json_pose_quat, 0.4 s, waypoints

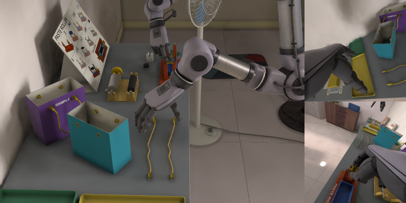R 221 -311 127, -29 9 -95, 28 96 0, 14, tips 15 32 124, 22 61 125, 5 61 125, -12 43 55, -28 40 51. L 400 320 287, 0 0 -100, -100 0 0, 96, tips 15 12 123, 26 -105 124, 5 -106 125, -16 -106 122, -40 -102 103. Base. Camera 591 1289 1041, -14 -81 -57, -98 20 -3
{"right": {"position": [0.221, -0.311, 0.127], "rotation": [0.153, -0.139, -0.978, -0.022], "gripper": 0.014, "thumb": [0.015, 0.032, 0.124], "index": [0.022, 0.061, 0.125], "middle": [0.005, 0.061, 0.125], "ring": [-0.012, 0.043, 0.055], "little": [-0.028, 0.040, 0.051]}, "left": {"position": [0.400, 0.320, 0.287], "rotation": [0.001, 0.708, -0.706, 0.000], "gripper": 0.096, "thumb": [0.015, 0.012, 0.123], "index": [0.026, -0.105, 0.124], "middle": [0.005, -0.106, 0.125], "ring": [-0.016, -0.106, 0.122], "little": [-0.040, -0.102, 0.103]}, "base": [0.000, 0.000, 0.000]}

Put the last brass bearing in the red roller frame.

{"right": {"position": [0.221, -0.311, 0.094], "gripper": 0.001, "thumb": [0.016, 0.044, 0.120], "index": [0.021, 0.054, 0.122], "middle": [0.005, 0.056, 0.123], "ring": [-0.012, 0.042, 0.056], "little": [-0.027, 0.040, 0.051]}}
